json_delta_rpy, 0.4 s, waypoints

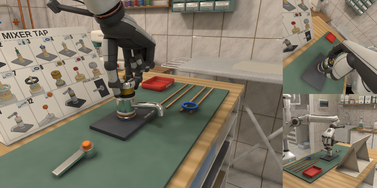R 602 357 119, 0 0 -100, 34 -94 0, 53, tips 21 29 177, 34 104 178, 9 104 178, -14 57 94, -30 56 85. Camera 182 697 296, 68 -65 -35, -69 -72 -2

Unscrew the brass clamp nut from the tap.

{"arm": {"position": {"x": 0.0, "y": 0.5, "z": 0.2}, "rotation": {"roll": -0.1, "pitch": 0.1, "yaw": 0.3}, "grip": 0.32, "thumb": {"thumb_x": 0.0, "thumb_y": 5.0, "thumb_z": 0.0}, "index": {"index_x": 0.0, "index_y": -5.3, "index_z": 0.0}, "middle": {"middle_x": 0.0, "middle_y": -5.0, "middle_z": 0.0}, "ring": {"ring_x": 0.0, "ring_y": 0.1, "ring_z": -0.8}, "little": {"little_x": -0.4, "little_y": -0.2, "little_z": -0.6}}}
